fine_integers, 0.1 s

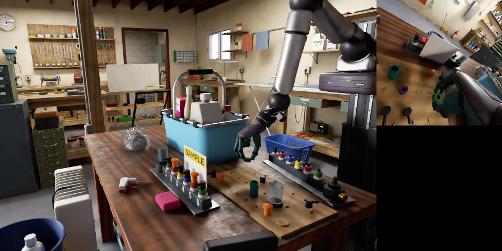R 557 -61 96, 0 0 -100, 90 -44 0, 17, tips 16 30 124, 24 61 125, 6 63 125, -9 40 60, -21 39 54. Base. Camera 1165 652 435, -44 -87 -22, -89 45 -3
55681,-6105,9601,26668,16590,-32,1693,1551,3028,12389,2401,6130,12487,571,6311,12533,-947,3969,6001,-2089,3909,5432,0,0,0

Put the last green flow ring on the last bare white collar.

50111,-7896,12973,28030,14174,-46,193,1546,3950,12204,2298,5789,12391,570,5777,12351,-958,3977,5832,-2087,4008,5232,-7,-1,0
